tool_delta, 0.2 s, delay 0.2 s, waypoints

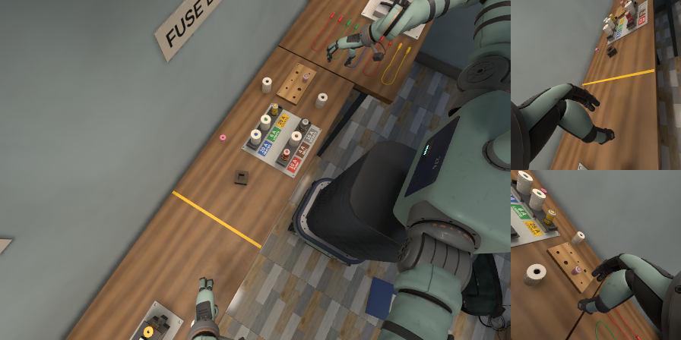R 306 708 627, 0 100 0, -93 0 37, 47, tips 12 10 105, 18 69 106, 3 69 106. L -102 729 -126, 0 100 0, 29 0 -96, 47, tips 13 -9 105, 18 -70 106, 3 -69 105. Base. Camera 860, 2 95 30, 100 -2 0

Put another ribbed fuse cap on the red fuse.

R499501500500500500501t500500500i500500500m500500500 L465535501500500481500t500500500i500499500m501499500 B500500500
